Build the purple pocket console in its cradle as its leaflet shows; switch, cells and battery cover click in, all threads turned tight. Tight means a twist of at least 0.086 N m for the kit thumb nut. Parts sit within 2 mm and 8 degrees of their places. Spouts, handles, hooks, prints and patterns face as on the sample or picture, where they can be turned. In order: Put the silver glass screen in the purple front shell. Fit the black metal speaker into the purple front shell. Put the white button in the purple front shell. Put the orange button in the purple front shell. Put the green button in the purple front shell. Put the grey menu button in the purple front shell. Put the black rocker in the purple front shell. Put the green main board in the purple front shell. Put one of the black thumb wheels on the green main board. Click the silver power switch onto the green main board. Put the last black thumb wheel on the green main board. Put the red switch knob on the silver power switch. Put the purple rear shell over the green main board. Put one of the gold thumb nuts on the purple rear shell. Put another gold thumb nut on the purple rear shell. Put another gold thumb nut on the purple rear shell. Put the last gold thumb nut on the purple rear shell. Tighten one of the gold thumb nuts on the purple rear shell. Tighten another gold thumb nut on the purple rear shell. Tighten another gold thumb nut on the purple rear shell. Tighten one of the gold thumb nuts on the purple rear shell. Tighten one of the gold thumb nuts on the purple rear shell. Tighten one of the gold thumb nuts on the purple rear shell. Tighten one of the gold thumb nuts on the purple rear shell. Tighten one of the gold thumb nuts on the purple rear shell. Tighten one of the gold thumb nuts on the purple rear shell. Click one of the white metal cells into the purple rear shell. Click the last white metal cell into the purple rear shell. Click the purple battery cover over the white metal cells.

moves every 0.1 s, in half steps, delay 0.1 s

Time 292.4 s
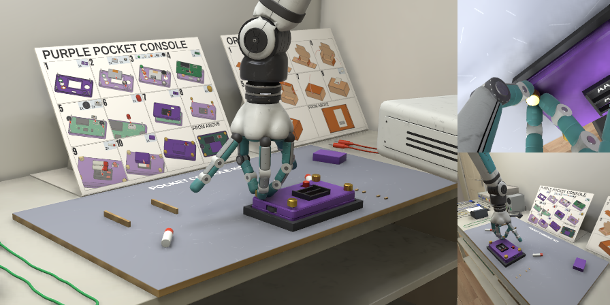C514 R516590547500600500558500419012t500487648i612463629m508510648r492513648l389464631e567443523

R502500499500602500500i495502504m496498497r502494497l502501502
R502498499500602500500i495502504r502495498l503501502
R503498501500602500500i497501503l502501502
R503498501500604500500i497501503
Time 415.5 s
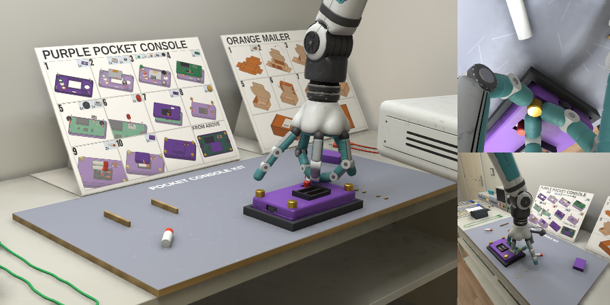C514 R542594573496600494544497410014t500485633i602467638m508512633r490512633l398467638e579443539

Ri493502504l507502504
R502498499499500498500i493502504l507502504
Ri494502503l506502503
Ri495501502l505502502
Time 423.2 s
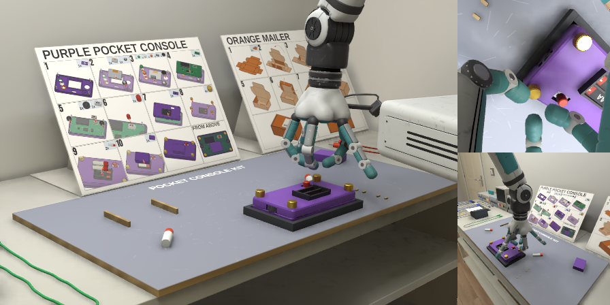C514 R543588573496600493416493447023t500480633i611464631m511516632r489516633l388464630e583440535

R502502499504412507500i501500499l499499499
R502510499504422507500l498499498
R502516499503442505500
R502518499501466502500i501500499l499500499
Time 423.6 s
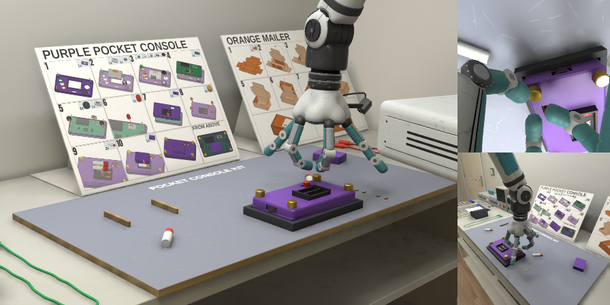C514 R543589573496600494462493408023t500480633i612464630m511516632r489516633l388463630e582441536

R504514500500486500500i502499498
R504506500
R502498499501500502500
R502498499i501500499
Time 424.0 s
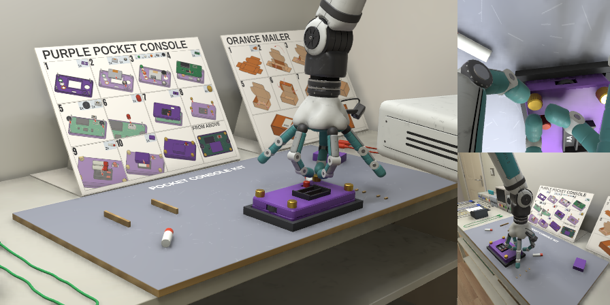C514 R543592573496600493472493404023t500480633i612463630m511516632r489516633l387463629e580442538

hold
hold
R503502498
R503508498i502499498
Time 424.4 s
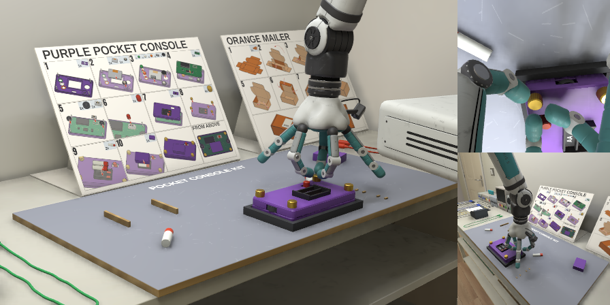C514 R543592573496600494472493404023t500480633i611464631m511516632r489516633l387463629e580442538

R503510498
R502508499
R502504499i501500499
hold
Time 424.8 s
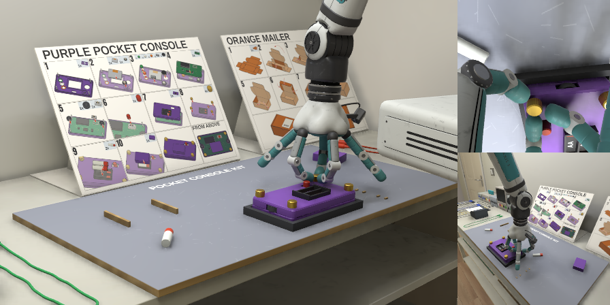C514 R543594573496600494472493404023t500480633i613463629m511516632r489516633l387463629e579443539

hold
Rt500502500m500499500r501499500
R503498501t500505500m498496500r503496500
Rt500505500
Rt500505500m497496500r503496500
Rt500500499m499498500r500500499
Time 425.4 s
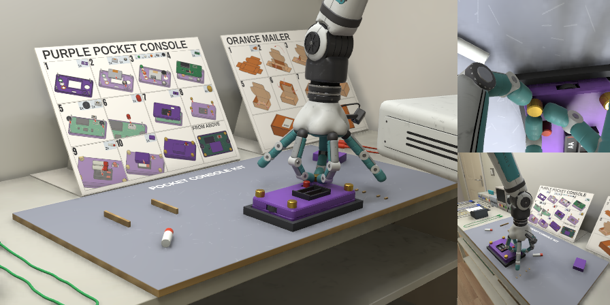C514 R543594573496600494472493404017t500484633i613463629m510514632r490514633l387463629e579443539

Rt500507495i498501502m497496496r504495495l502501502
Rt500515487i495501504m492489489r508488488l505501504
Rt500523479i494502505m488484482r513482482l506502505
Rt500524476i494502505m487483481r513481480l506502505
Rt500524476i494502505m486482481r513480481l506502505
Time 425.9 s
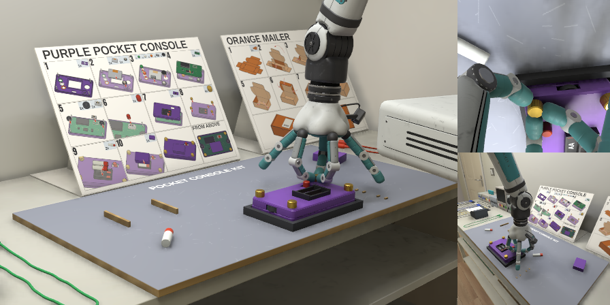C514 R543594573496600494472493404015t500485633i609465632m510512632r491513632l391465632e579443539

Ri494502505l506502505
Ri494502504l506502504
Ri494502504r513480480l506502504
Rt500524475i493502504l506502504
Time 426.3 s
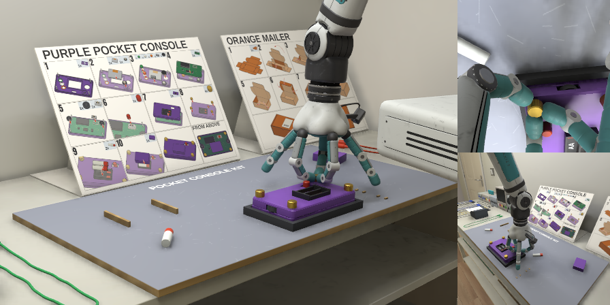C514 R543594573496600494472493404015t500485633i603467637m510512632r491513632l397467637e579443539

Ri493502504l507502504
Ri493502504l507502504
Ri493502504
Rl505502502
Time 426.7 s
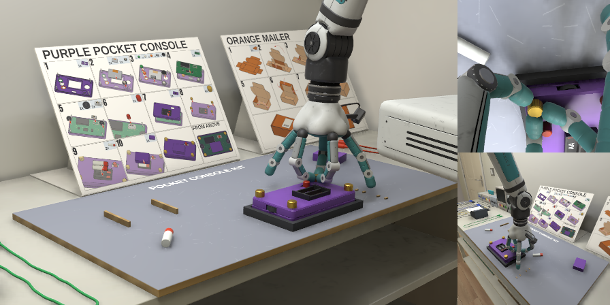C514 R543594573496600494472493404015t500485633i595469642m510512632r491513632l405469643e579443539

Ri496501502
Rl503501501
hold
hold
hold
hold
hold
hold
hold
hold
hold
Rr512480481
hold
Rt500524475
Rt500524474
hold
hold
hold
hold
hold
hold
hold
hold
Rm486483481
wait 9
R503498498498502501500
R503498498497506499500
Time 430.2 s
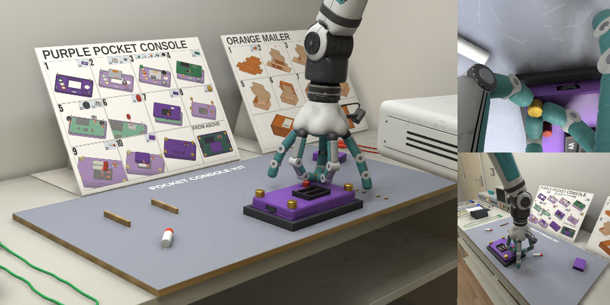C514 R543594573496600494472493404015t500485633i589471645m510512632r491513632l411471645e579443539

R503498498497512499500r511480481
R503498498497520499500t500524473
R503498498496544498500m485483481
R503498498495566496500
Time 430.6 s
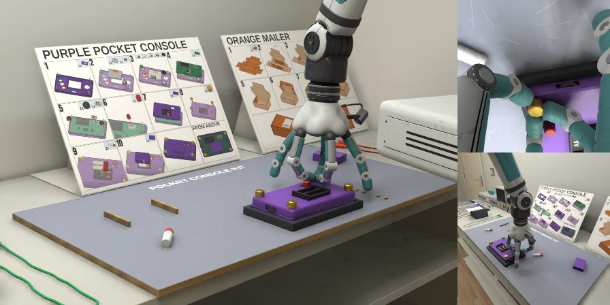C514 R543594573496600494460493409015t500485633i589471645m511512632r491513632l411471645e579443539

R503498498497578495500t500524474
R502498499497580495500t500520480m484484481r513481480
R502498499497574495500t500520481
R502498499498564497500m482485480r511480480
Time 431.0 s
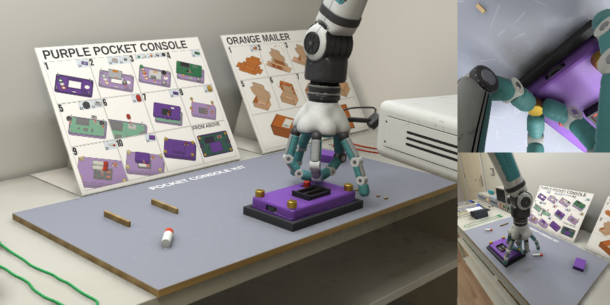C514 R543594573496600493417493444011t500489630i589471645m513509632r494513632l411471645e579443539

R503500498499538498500m480486479r509479480
R503500498500514500500
hold
hold
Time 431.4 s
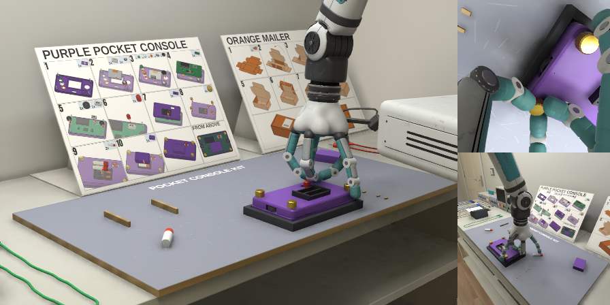C514 R543594573496600494406494465012t500489631i589471645m515507632r496514632l411471645e579443539

Rt500511491m490491491r505488491
Rt500501500m500499500r500499500
Rt500499500m500501500r500501500
R503500498m500501500r499501500
Rt500498500m501502500
Rm501502500r499501500
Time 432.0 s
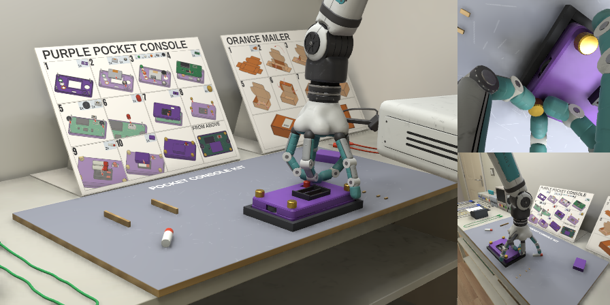C514 R543594573496600494406494465014t500488631i589471645m515507632r496515633l411471645e579443539

Rt500494500i502500499m503505500r496504500l498499499
Rt500493501i512496493m500507501r493504500l489496494
Ri515495491m499508501r493502500l487496492
Rt500497501i516495490m497507501r496500500l484495490
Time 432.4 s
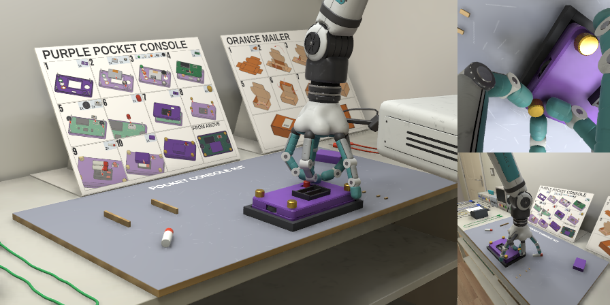C514 R543594573496600493406494465022t500482631i592470644m517511632r492518632l408470644e579443539

Ri512496491m498506501r498499500l486496490
Ri509497493m497506501l489497492
Ri506498495m497506501r500499500l494498495
Rm497505501r500499500l497499497
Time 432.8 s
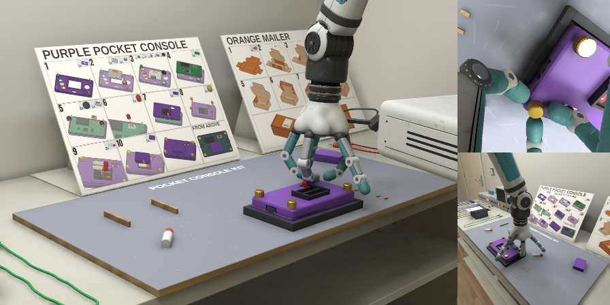C514 R543594573496600493407494465027t500480632i609465633m514516632r488518632l390465632e579443539

R502496499m498504501
R502490499
R502476503500502500500i501500499m501500501
R504460510500504500500m501497500
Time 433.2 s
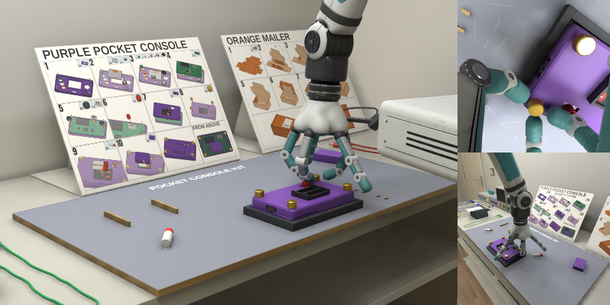C514 R543593573496600493406494465027t500480632i612464630m511521633r488517632l388464629e580443538

R504458526502506499500m501496500
R503468543503510498500i502499498
R503486557504514495500
R504506566504516495500
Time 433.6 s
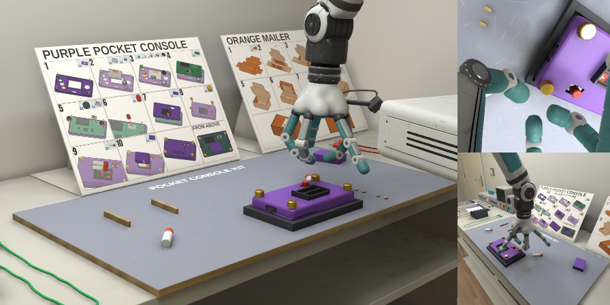C514 R543586577496600495405495469026t500480632i611464631m512518633r488517632l388464629e583440536

R504526566505514497500i501500499
R503546557505512497500
R503550543505510497500
R503536524504506500500
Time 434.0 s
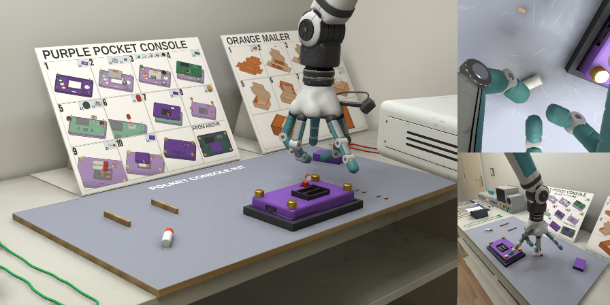C514 R543591592499600498402499480026t500480632i612464630m512517633r488517632l388464629e580447545

R504516510i502499498
R503504501
hold
Ri501500499
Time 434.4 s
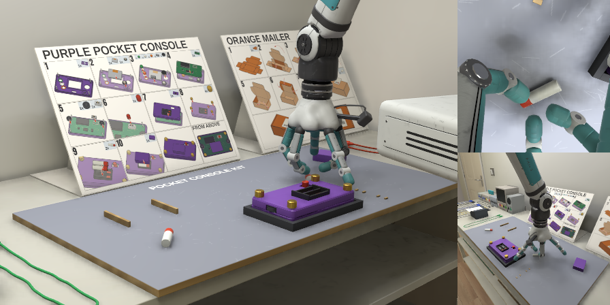C514 R543597596500600500402500483026t500480632i612463630m512517633r488517632l388464629e578450549

hold
R502504499
R497516499500496500500
R496522500500494500500
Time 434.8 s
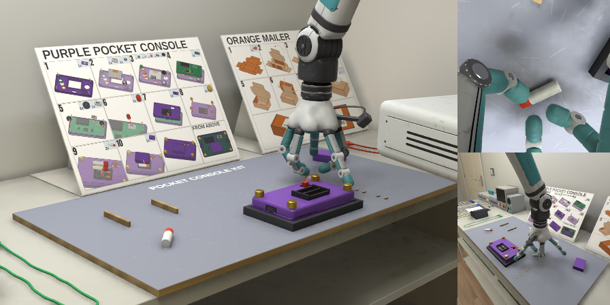C514 R543598596500600500402500482026t500480632i612464630m512517633r488517632l388464629e578450549

R496522500
R497516499500498500500
hold
R502500499
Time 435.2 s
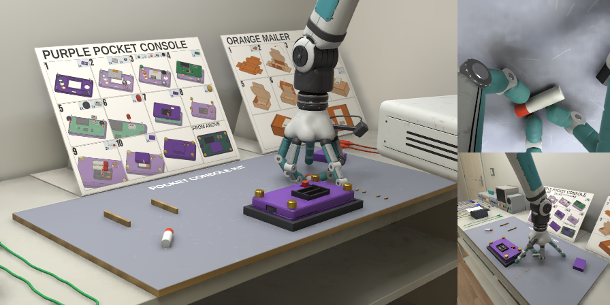C514 R542602596500600500402500479026t500480632i611464631m512517633r488517632l388464629e575454552

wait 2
Rt500503500m498497500r502497500
Rt500504500m497496500r503496500
Rt500504500m497496500
Rt500504500m497495500r503496500
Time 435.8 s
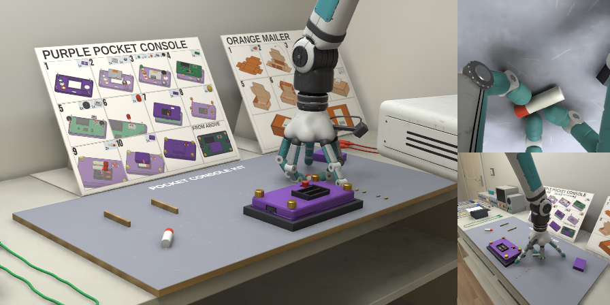C514 R542602596500600500402500479020t500482632i611464631m510515633r490515633l388464629e575454552

Rt500504500m497495500r503496500
Rt500504500r503496500
Rt500499500m500500499r503496500
Rt500501499m499498498r501499499
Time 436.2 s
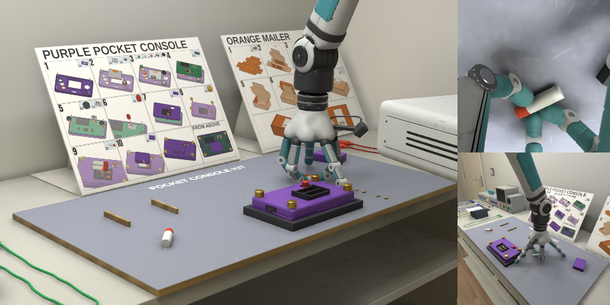C514 R542602596500600500402500479012t500485633i611464631m508512634r492511633l388464629e575454552

Rt500504497i499500500m498496496r501498497l503501503
Rt500506496i495501504m497495497r501498497l506502505
Ri493502506
Ri494502505m498497498l506502505
